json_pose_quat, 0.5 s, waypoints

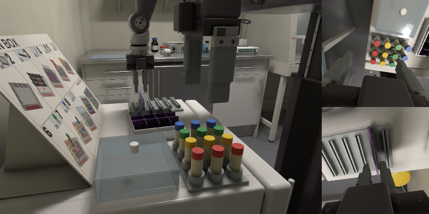R 502 -149 74, 0 0 -100, 100 3 0, 22. L 449 299 196, 0 0 -100, 0 -100 0, 94. Base. Camera 577 602 276, -18 -92 -34, -98 20 0
{"right": {"position": [0.502, -0.149, 0.074], "rotation": [0.000, 0.696, 0.718, -0.001], "gripper": 0.022}, "left": {"position": [0.449, 0.299, 0.196], "rotation": [0.002, 1.000, 0.000, -0.002], "gripper": 0.094}, "base": [0.000, 0.000, 0.000]}

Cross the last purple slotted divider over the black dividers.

{"right": {"position": [0.503, -0.150, 0.053], "rotation": [0.000, 0.699, 0.715, 0.003]}}
